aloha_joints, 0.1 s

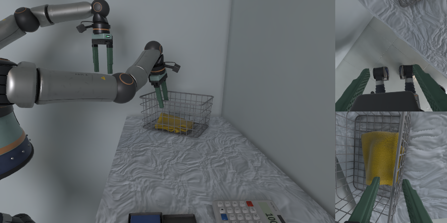R joints 80 13 -46 52 -133 96 99, 656 -174 139, 33 3 -94, -91 -28 -32, 41. L joints 125 0 -107 56 128 -97 54, 474 -5 272, 0 0 -100, 0 -100 0, 80. Torso joints 232. Camera -75 -805 361, 74 62 -26, 65 -76 3
[2.184, -0.005, -1.859, 0.976, 2.232, -1.699, 0.934, 1.00, 1.393, 0.232, -0.805, 0.911, -2.325, 1.681, 1.722, 0.52, 0.232]

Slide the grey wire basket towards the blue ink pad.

[2.184, -0.005, -1.859, 0.976, 2.232, -1.699, 0.934, 1.00, 1.393, 0.233, -0.805, 0.912, -2.325, 1.682, 1.723, 0.02, 0.232]
